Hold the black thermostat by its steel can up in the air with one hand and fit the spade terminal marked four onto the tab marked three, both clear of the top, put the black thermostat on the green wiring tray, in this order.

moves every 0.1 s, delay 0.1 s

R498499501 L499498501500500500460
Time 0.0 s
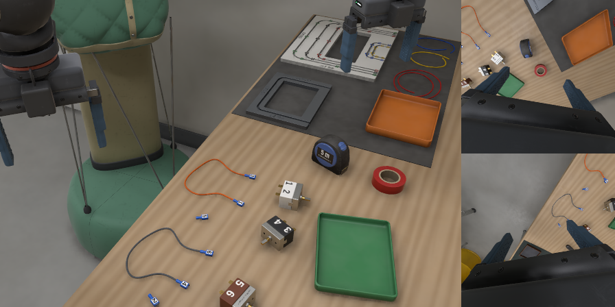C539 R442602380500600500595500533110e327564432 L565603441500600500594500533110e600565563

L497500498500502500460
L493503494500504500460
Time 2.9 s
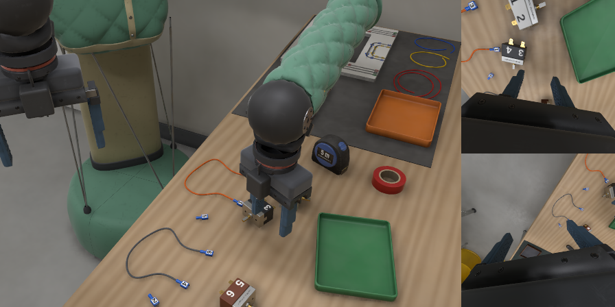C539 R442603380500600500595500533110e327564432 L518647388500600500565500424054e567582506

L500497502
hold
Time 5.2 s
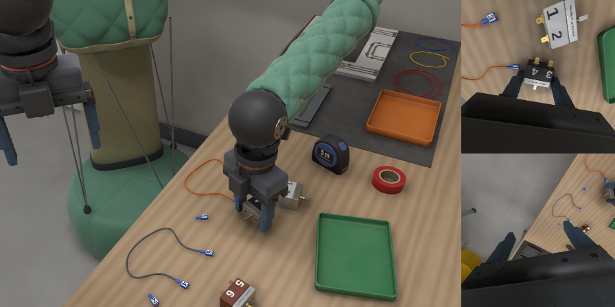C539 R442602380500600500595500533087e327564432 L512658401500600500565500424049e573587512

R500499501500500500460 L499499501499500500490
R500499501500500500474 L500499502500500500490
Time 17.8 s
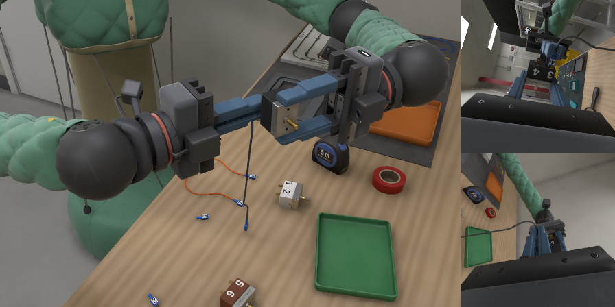C539 R512584382586501551501400499004e371618432 L516581368413500450500600499044e573615517

R499498497
R497498501e501500501
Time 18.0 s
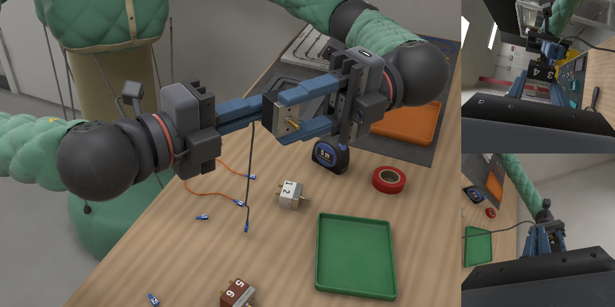C539 R512584381586501552502400499004e371618432 L516580368413499450500600499044e573615517

R495498504
R495498506
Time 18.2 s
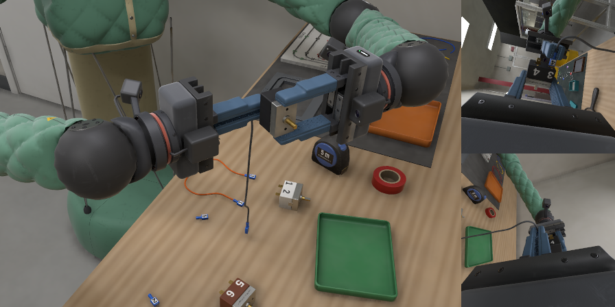C539 R512584382586501550501400499004e369618432 L515580368413500451500600499044e573615517

R496499505
R498498503
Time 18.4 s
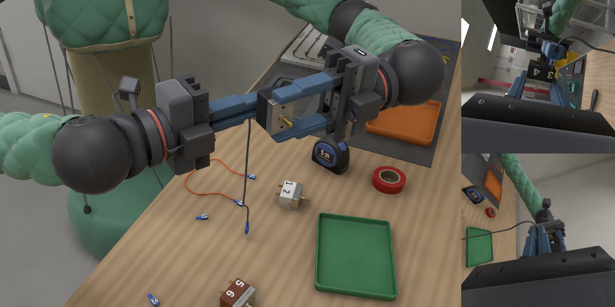C539 R511584383587501549501400499004e367618432 L514580369412500452500600500044e573615518

hold
L500498499500499500500
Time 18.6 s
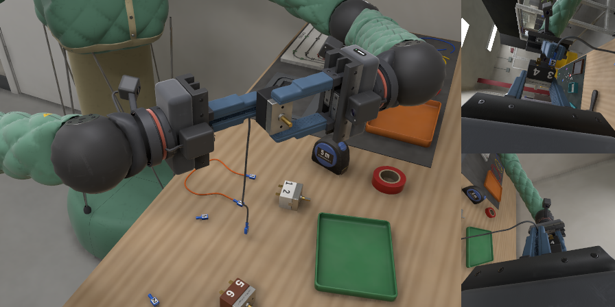C539 R511584383587501549501400499004e367619432 L514580369412500452500600500044e573615518

hold
L499498500
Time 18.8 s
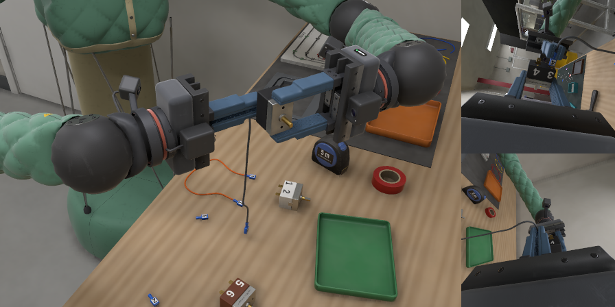C539 R511584383587501549501400499004e367619432 L514581369412500452500600500044e573615518

hold
hold
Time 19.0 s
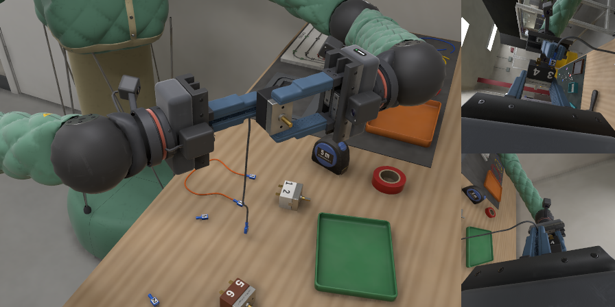C539 R511584383587501549501400499004e367619432 L514580369412500452500600500044e573615518

R499498502500500500526
hold
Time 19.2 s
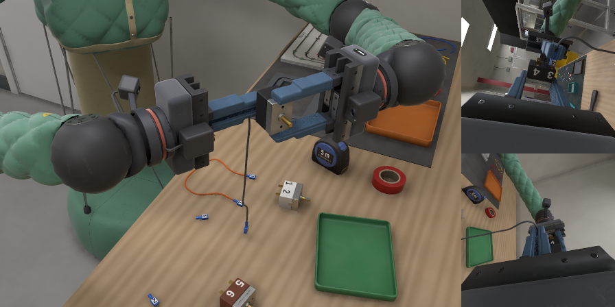C539 R511584383587501549501400499004e367619432 L514580369412500452500600500044e573615518

hold
hold
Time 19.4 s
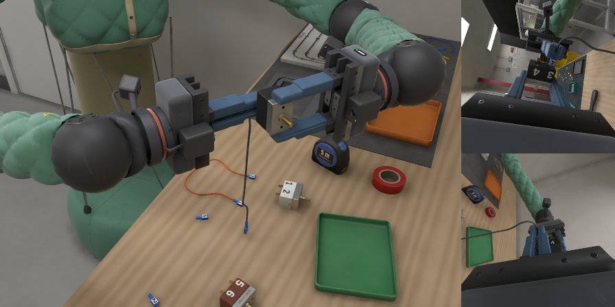C539 R511584383588501548502400499004e367619432 L514580369412500452499600500044e573615518

hold
hold
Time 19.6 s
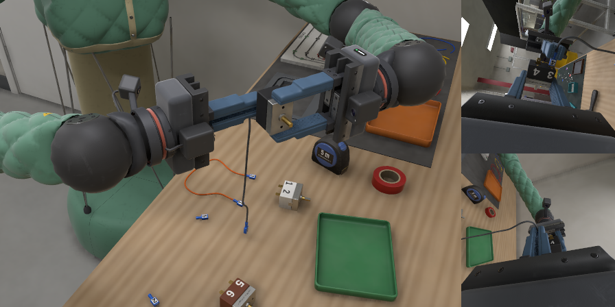C539 R511584383588501548502400499004e367619432 L514580369412500452500600500044e573615518

hold
hold
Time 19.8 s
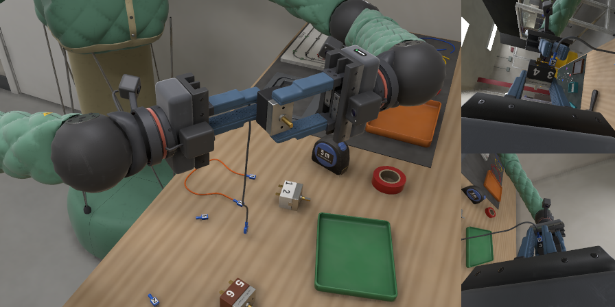C539 R511584383587501549501400499027e367619432 L514581369413500452500600500044e573615518

R496499501 L499498501
R490499501 L502501501502499498500
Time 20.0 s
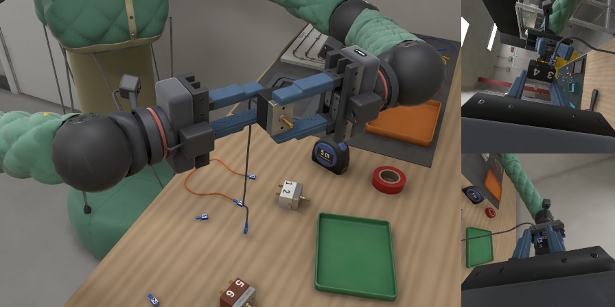C539 R511584383587501549501400499030e367619432 L514581369413500451500600500044e573615518

R480498500 L505506502505497496500
R467497499 L510512504509495494500
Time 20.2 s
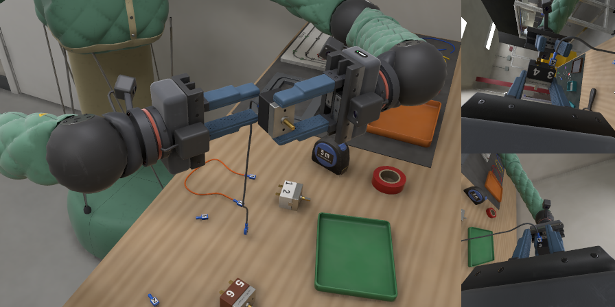C539 R509584383587501549501400499030e365619432 L515582369413502451501600502044e573614518

R455497498 L514519505512494491500
R448497498 L517520506514493490500
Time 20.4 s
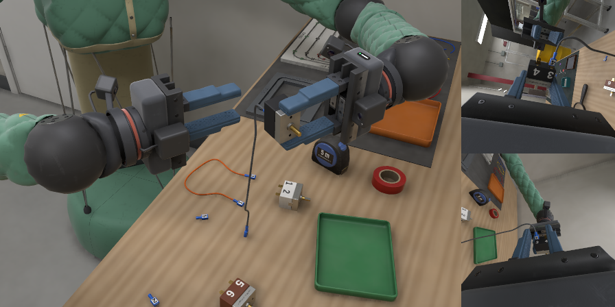C539 R501584383587501549502400499030e360620432 L518585369415510448506599509044e576612520

R447498498e468507503 L518520506515492490500
R448498498e468504503 L520522506515492490500
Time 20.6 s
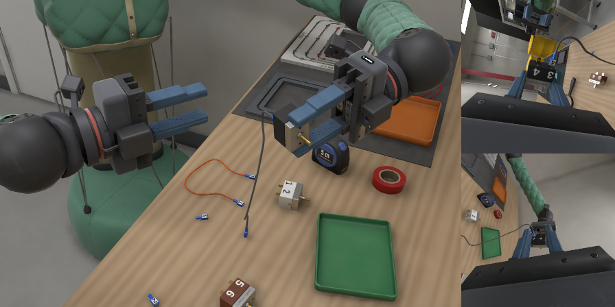C539 R490584382588501548502400499030e351622433 L522590371419521445512597520044e579607523

R454497498e473503504 L518522506514493489500
R464498498e483503503 L518522506515493489500
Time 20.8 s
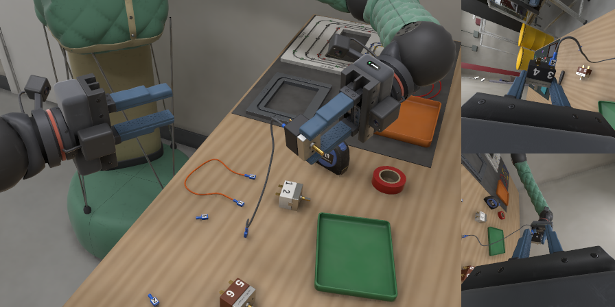C539 R480584382587501548502400499030e342623434 L526595372425533443518594531044e583602526

R477499500e493503502 L518522506515492489500
R489499501e502502500 L519522506515492490500
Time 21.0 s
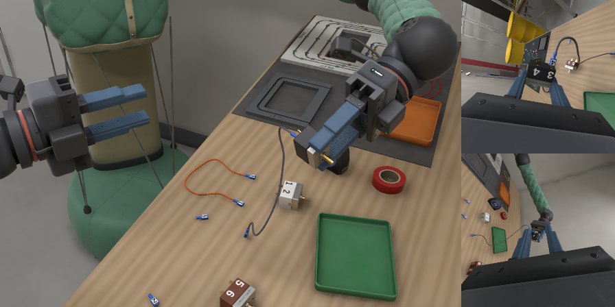C539 R473584381587501548501400499030e336623435 L530600373431545444523588542044e585597528

Re508502499 L519521506514492490500
L519521506514492489500
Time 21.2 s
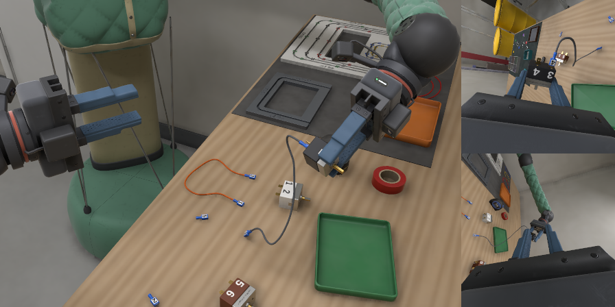C539 R472584381587501549501400499030e334624435 L534605374437556445526581552044e586592529

L518521506514493489500e493481488
L516522506515492490500
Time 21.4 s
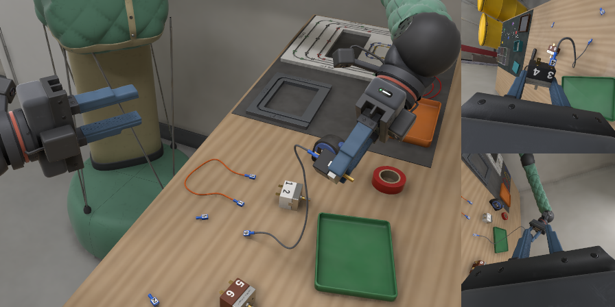C539 R472584381587501549501400499030e334624435 L538610375445565448529573561044e586588529

R498498501 L515523506515492490500
L514524506515493489500
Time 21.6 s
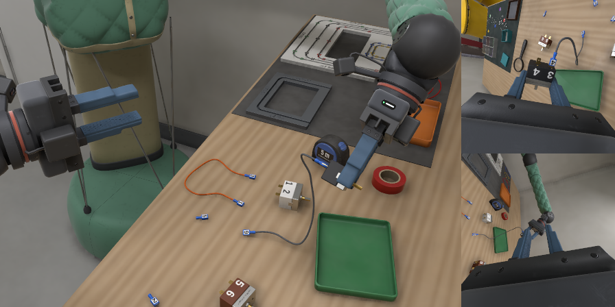C539 R472584381587501549501400499030e334624435 L542615376453574453530564571044e586583529

L514524505515493489500
L513525505515492489500
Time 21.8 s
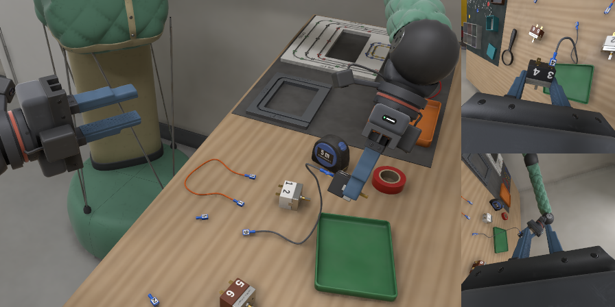C539 R472584381587501549501400499030e334624435 L545621377461583459531554579044e584580527

L512526505514492490500e482492476
L511526505514492490500e480494474
